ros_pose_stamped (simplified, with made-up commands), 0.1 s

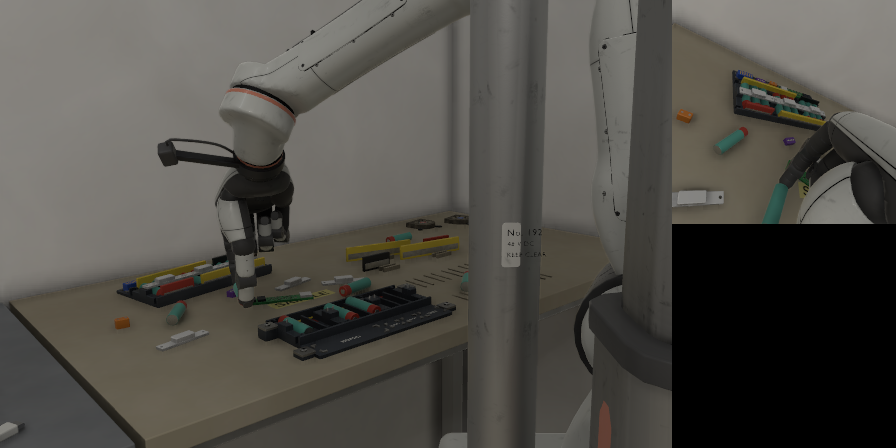R 362 450 870, 0 1 -100, 95 32 1, 39, tips 21 24 177, 21 105 178, 9 63 90, -14 59 80, -31 59 73. Base. Camera -549 246 1149, 98 7 -21, 7 -100 -3
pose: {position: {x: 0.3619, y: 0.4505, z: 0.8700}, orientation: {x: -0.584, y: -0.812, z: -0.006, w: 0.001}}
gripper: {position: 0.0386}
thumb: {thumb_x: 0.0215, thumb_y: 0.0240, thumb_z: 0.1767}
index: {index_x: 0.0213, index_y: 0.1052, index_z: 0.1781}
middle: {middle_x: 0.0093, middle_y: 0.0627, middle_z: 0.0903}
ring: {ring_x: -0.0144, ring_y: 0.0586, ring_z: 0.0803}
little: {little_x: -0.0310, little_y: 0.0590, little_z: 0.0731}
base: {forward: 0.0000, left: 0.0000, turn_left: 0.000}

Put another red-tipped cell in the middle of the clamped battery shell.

pose: {position: {x: 0.3764, y: 0.3991, z: 0.8706}, orientation: {x: -0.530, y: -0.848, z: -0.004, w: 0.001}}
gripper: {position: 0.0241}
thumb: {thumb_x: 0.0222, thumb_y: 0.0342, thumb_z: 0.1756}
index: {index_x: 0.0225, index_y: 0.0940, index_z: 0.1761}
middle: {middle_x: 0.0093, middle_y: 0.0635, middle_z: 0.0896}
ring: {ring_x: -0.0145, ring_y: 0.0596, ring_z: 0.0794}
little: {little_x: -0.0306, little_y: 0.0593, little_z: 0.0723}
